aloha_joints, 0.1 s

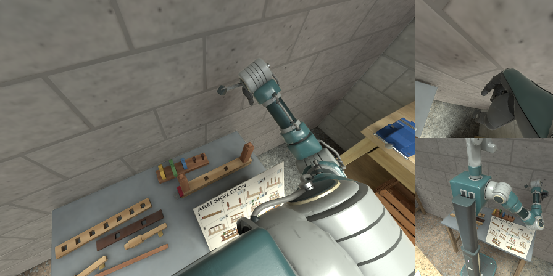R joints 14 44 1 112 14 -95 19, 500 -427 386, -11 -33 -94, 94 -35 1, 18, tips 15 23 124, 16 70 125, 6 43 74, -10 40 66, -21 40 60. Torso joints 897. Base. Head -27 56. Camera 116 -38 866, 50 -25 -83, -45 -89 0
[0.252, 0.767, 0.018, 1.951, 0.250, -1.661, 0.323, 0.19, 0.015, 0.023, 0.124, 0.016, 0.070, 0.125, 0.006, 0.043, 0.074, -0.010, 0.040, 0.066, -0.021, 0.040, 0.060, 0.897, 0.000, 0.000, 0.000, -0.470, 0.977]

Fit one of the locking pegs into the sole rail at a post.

[0.282, 0.705, -0.076, 2.021, 0.207, -1.720, 0.355, 0.20, 0.015, 0.023, 0.124, 0.015, 0.070, 0.125, 0.006, 0.043, 0.074, -0.010, 0.040, 0.067, -0.021, 0.040, 0.060, 0.897, 0.000, 0.000, 0.000, -0.470, 0.977]
